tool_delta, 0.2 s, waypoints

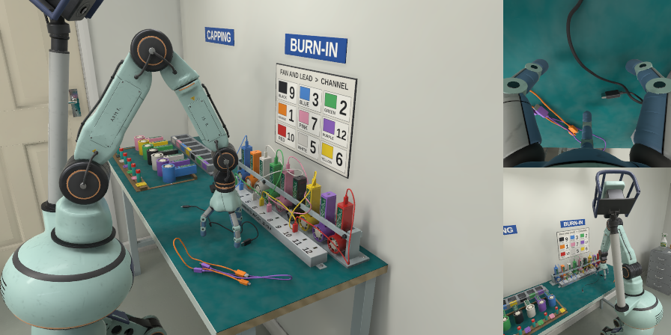R -82 644 1087, -1 100 0, 100 1 -1, 124, tips 0 -70 147, 61 35 147, -61 35 147. Base. Camera 683, 0 37 93, 100 1 0

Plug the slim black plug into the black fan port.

R503498491500500500485t500511500i491495500m509495500 B500500500
